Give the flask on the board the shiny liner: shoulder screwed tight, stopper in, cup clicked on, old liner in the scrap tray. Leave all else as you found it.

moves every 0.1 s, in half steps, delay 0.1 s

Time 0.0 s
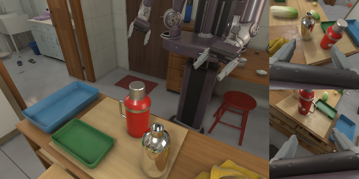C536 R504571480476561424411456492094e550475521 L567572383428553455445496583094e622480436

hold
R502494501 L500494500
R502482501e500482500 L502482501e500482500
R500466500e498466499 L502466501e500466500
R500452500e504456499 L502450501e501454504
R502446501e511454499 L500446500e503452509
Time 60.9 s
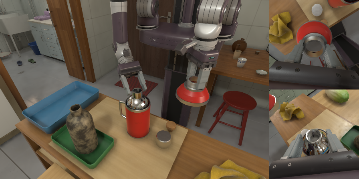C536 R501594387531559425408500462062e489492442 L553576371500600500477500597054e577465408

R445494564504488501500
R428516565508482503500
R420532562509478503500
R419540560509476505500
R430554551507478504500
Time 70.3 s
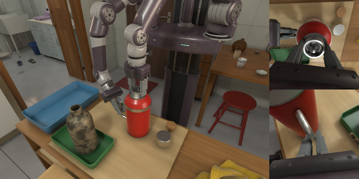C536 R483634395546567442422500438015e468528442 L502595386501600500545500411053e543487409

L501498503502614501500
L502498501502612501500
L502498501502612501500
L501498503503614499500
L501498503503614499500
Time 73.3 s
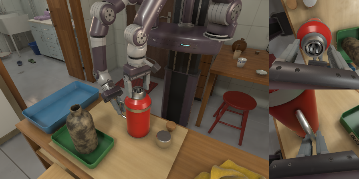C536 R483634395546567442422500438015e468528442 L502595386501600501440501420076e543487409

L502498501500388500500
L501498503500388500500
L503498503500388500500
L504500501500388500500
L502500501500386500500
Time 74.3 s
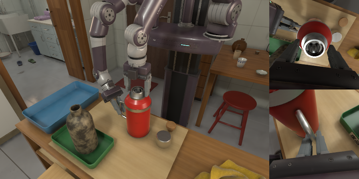C536 R483634395546567442422500438015e468528442 L502595386500600501597500474076e543487409

L504498501499388502500
L504498501500388500500
L502498501500388500500
L502498501500386500500
L502498501500386500500
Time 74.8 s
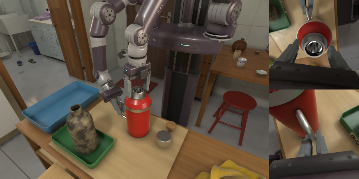C536 R483634395546567442422500438015e468528442 L502595386499600500564500577076e544487409

L502498501500388500500
L501498503498394499500
L503498503498418499500
L504498501500448500500
L502498501499474502500
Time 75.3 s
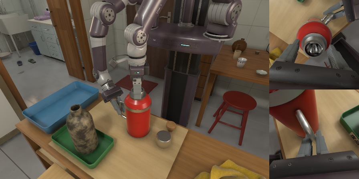C536 R483634395546567442422500438015e468528442 L502595386500600499491501600076e543487410

hold
L502500501500500500500
L504498501500502500460
L504498501500500500460
L502498501500500500460
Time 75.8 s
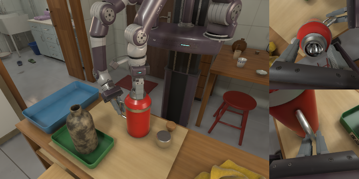C536 R483634395546567442422500438015e468528442 L502595386500600499484501599055e543487410

L502498501500500500490
L502498501500500500490
L502498501500500500490
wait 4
L502500501500546500500
L502500501500590500500
L502500501500610500500
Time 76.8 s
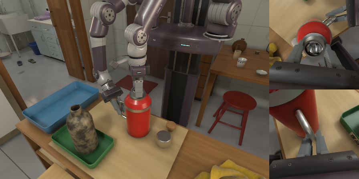C536 R483634395546567442422500438015e468528442 L502595386500600499507501600055e543487410

L502500501500610500500
L502500501500610500500
L502500501500612500500
L502500501500612500500
L502500501500612500500
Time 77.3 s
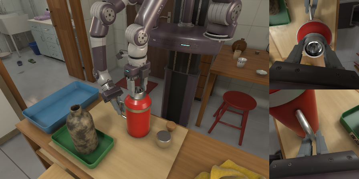C536 R483634395546567442422500438015e468528442 L502595386499600500588501547055e544487410

L502500501500610500500
L502500501500610500500
L500500500500612500500
L500500500500612500500
L502500501500610500500
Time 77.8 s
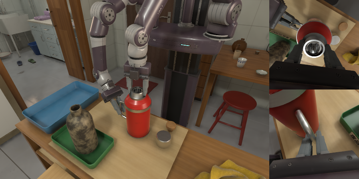C536 R483634395546567442421501438015e468528442 L502595386500600501581501441055e543487409

L502500501500610500500
L501500503500612500500
L501500503500608500500
L502500501500592500500
L502500501500576500500
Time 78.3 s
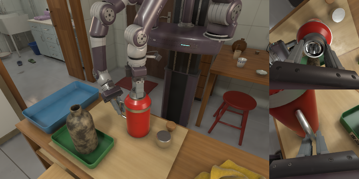C536 R483634395546567442422500438015e468528442 L502596386501600501505501400055e543488409

L501500503500562500500
L501500503500552500500
L501500503500542500500
L501500503500536500500
L503500503500532500500
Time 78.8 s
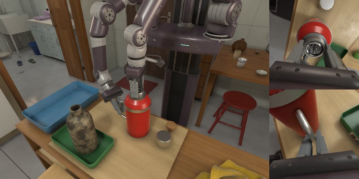C536 R483634395546567442421500438015e468528442 L502596386501600500458501409055e543488409

L503500503500528500500
hold
L505500504502510501500
hold
hold
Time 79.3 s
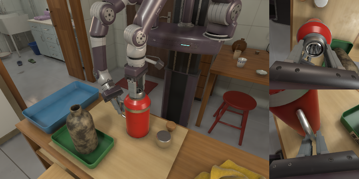C536 R483634396546567442422500438015e468528442 L501596386500600500446500416055e543488409

L502498501500500500500
hold
hold
hold
L504498501500500500500
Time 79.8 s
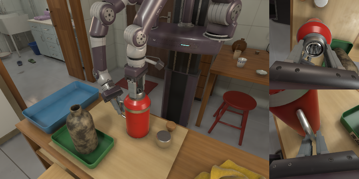C536 R483634395546567442422500438015e468528442 L501596386500600500447500415055e543488409

hold
hold
hold
L501498503500500500519
hold
hold
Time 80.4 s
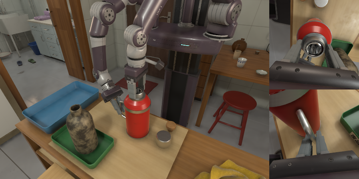C536 R483634395547567442422500438015e468528442 L501596386500600501447501415074e543488409

hold
hold
L506492502500498500500
L507484504500490500500
L507472504500472500500
L508462503500450500500
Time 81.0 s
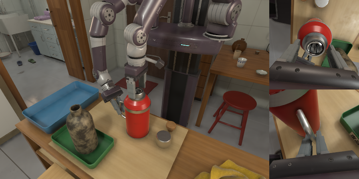C536 R483634395546567442422500438015e468528442 L502594386500600501452501412074e544486410

L519460500500428500500
L536470499500410500500
L551480500500398500500
L557486500500390500500
L559490499503388499500
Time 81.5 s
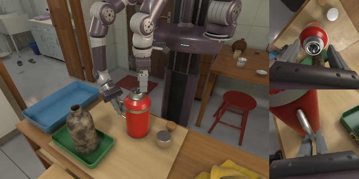C536 R483634395547567442422500438015e468528442 L509586386499600500526500403074e552478411

L559494499503388499500
L559498499504388501500
L561502501506388502496
L559510501509390503500
L556518502515394505500
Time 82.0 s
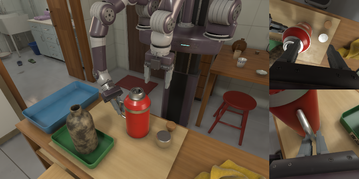C536 R483634395546567442422500438015e468528442 L525586386497600503596504472070e561473409

L554530501521400507500
L554540503524402510500
L553550505527404515500
L552556502527404520500
L546564501528408522500
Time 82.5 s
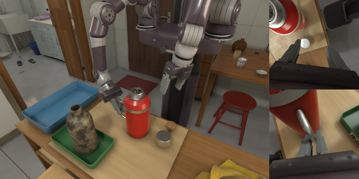C536 R483634395546567442422500438015e468528442 L538596386479597515579508561070e570479400

L540572499525414525500
L532580498522424530500
L526590498516436533500
L518596497511448535500
L511598497507456536500
